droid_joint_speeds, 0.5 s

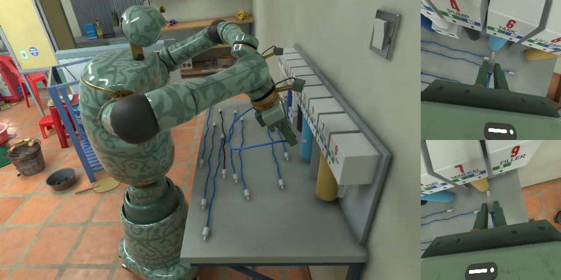R joints 144 57 -121 109 -116 82 -151, 575 -308 268, 49 -3 -87, -5 -100 1, 14. L joints 125 3 -97 83 -127 100 -128, 574 -42 266, 49 3 -87, 4 -100 -1, 14. Torso joints 236. Base. Camera 437 -918 664, -11 84 -53, 99 6 -11

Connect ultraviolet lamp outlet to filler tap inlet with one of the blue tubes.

[0.01, -0.01, 0.02, -0.02, 0.04, 0.00, -0.09, 1.00, -0.01, -0.01, 0.04, -0.02, -0.02, 0.00, -0.08, 1.00, 0.000, 0.000, 0.000, 0.000]
